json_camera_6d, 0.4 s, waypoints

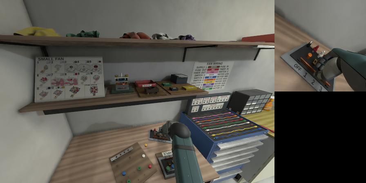R 244 472 982, -1 92 40, 14 -39 91, 13, tips 15 32 125, 21 61 125, 5 61 125. Base. Camera 872, 0 -92 -39
{"arm": {"position": [0.244, 0.472, 0.982], "rotation": [-0.990, -0.063, 0.129, 0.144, -0.390, 0.909], "gripper": 0.013, "thumb": [0.015, 0.032, 0.125], "index": [0.021, 0.061, 0.125], "middle": [0.005, 0.061, 0.125]}, "base": [0.000, 0.000, 0.000]}

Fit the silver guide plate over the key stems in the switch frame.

{"arm": {"position": [0.244, 0.455, 0.975], "rotation": [-0.990, -0.064, 0.129, 0.143, -0.389, 0.910], "gripper": 0.014, "thumb": [0.015, 0.032, 0.125], "index": [0.021, 0.061, 0.125], "middle": [0.005, 0.061, 0.125]}, "base": [0.000, 0.000, 0.000]}
